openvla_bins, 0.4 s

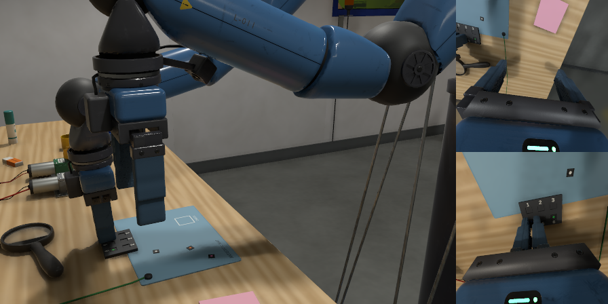R -207 135 748, 7 94 33, 39 27 -88, 9. L -100 46 496, 1 95 31, 41 28 -86, 94. Camera 380, -1 -95 -31

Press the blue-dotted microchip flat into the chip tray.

128 130 129 129 128 128 20 128 128 128 128 128 128 255
